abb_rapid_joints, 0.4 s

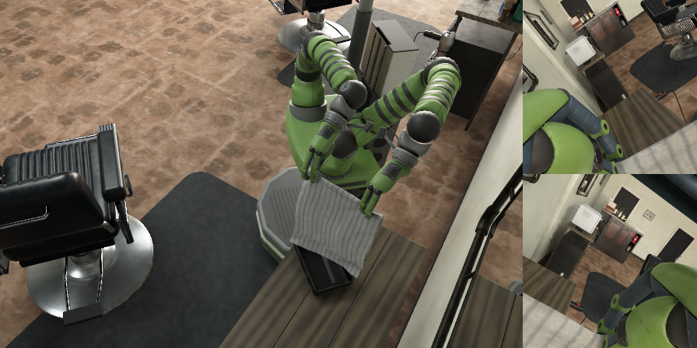R joints -76 59 18 47 117 -62 -119, 269 520 1165, 27 22 -94, 73 59 35, 0, tips 14 34 146, 23 46 144, 6 47 144. L joints 16 -44 -29 107 -25 49 -13, 152 660 1166, 16 13 -98, -76 -62 -20, 0, tips 14 -34 146, 24 -46 144, 5 -48 143. Torso joints 343. Camera 567 1235 2048, -14 -64 -75, -98 19 2
T_ROB_R: MoveAbsJ [-76.1,59.2,17.9,46.6,116.9,-61.6,-119.4], vmax, fine, tool0;
T_ROB_R: g_MoveTo 0.0;
T_ROB_R: Set_thumb [13.8,33.7,146.0];
T_ROB_R: Set_index [23.3,45.8,143.8];
T_ROB_R: Set_middle [5.5,47.2,143.7];
T_ROB_L: MoveAbsJ [16.3,-43.8,-28.6,107.3,-25.0,49.3,-13.1], vmax, fine, tool0;
T_ROB_L: g_MoveTo 0.0;
T_ROB_L: Set_thumb [14.2,-33.8,146.3];
T_ROB_L: Set_index [23.8,-46.4,144.1];
T_ROB_L: Set_middle [5.4,-47.5,143.3];
Set_torso [343.3];

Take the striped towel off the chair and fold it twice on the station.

T_ROB_R: MoveAbsJ [-84.5,62.6,17.1,44.8,110.8,-59.9,-112.1], vmax, fine, tool0;
T_ROB_R: Set_thumb [15.3,47.3,145.0];
T_ROB_R: Set_index [21.2,37.2,139.7];
T_ROB_R: Set_middle [5.9,43.5,141.7];
T_ROB_L: MoveAbsJ [14.9,-48.2,-36.9,100.3,-26.4,55.7,-20.6], vmax, fine, tool0;
T_ROB_L: g_MoveTo 0.1;
T_ROB_L: Set_thumb [15.7,-46.3,145.3];
T_ROB_L: Set_index [21.1,-38.0,140.2];
T_ROB_L: Set_middle [5.4,-43.8,141.6];
